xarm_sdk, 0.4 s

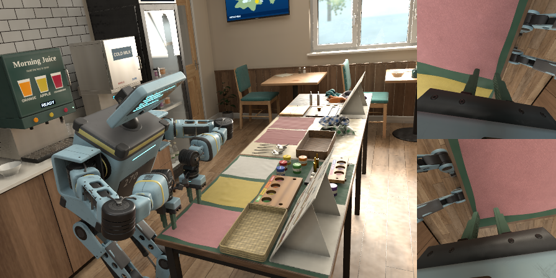R 312 -113 33, 0 0 -100, 100 -5 0, 32. L 328 87 34, -1 0 -100, -100 6 1, 32. Base. Camera 991 -1041 769, -42 85 -33, 91 40 -12
right.set_servo_cartesian([311.7, -112.5, 33.1, -179.8, 0.2, 87.0])
right.set_gripper_position(251)
left.set_servo_cartesian([328.1, 87.3, 34.2, 179.3, 0.2, -93.5])
left.set_gripper_position(246)
base.move(0.0, 0.0, 0.0)

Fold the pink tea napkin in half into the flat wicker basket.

right.set_servo_cartesian([311.6, -112.6, 21.5, -179.9, 0.1, 87.0])
left.set_servo_cartesian([328.9, 87.5, 22.1, 179.3, 0.1, -93.5])
